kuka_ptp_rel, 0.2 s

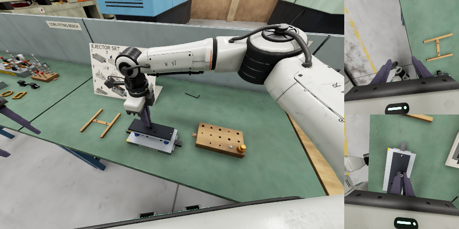R joints 100 -1 -102 75 -78 81 3, 459 61 99, 1 0 -100, 94 -33 0, 9. L joints 85 83 -70 108 94 -104 85, 376 441 171, 0 0 -100, 87 -50 0, 72. Torso joints 328. Base. Head -7 49. Camera 148 -9 494, 65 -8 -75, -12 -99 0

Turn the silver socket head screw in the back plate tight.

R: PTP_REL {A1 0.90, A2 -0.18, A3 -1.34, A4 0.05, A5 1.29, A6 -1.14, A7 24.77}
R: GRIP(0.0)
L: PTP_REL {A1 -0.06, A2 0.03, A3 -0.06, A4 0.00, A5 -0.04, A6 0.12, A7 -0.03}
